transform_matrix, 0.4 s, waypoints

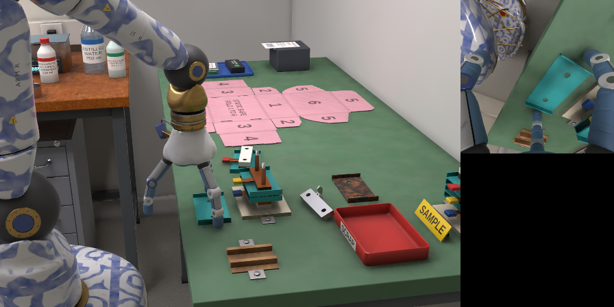R 322 130 865, 0 0 -100, 100 -1 0, 137, tips 0 -77 147, 67 38 147, -66 38 147. Base. Camera 253 -830 1362, 13 91 -38, 99 -15 -2
matrix: 0.013 1.000 -0.005 0.322 1.000 -0.013 0.000 0.130 0.000 -0.005 -1.000 0.865; gripper: 0.137; thumb: 0.000 -0.077 0.147; index: 0.067 0.038 0.147; middle: -0.066 0.038 0.147
base: 0.000 0.000 0.000

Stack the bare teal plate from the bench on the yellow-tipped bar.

matrix: 0.013 1.000 -0.004 0.322 1.000 -0.013 0.000 0.130 0.000 -0.004 -1.000 0.865; gripper: 0.111; thumb: 0.000 -0.078 0.147; index: 0.054 0.031 0.150; middle: -0.052 0.030 0.150
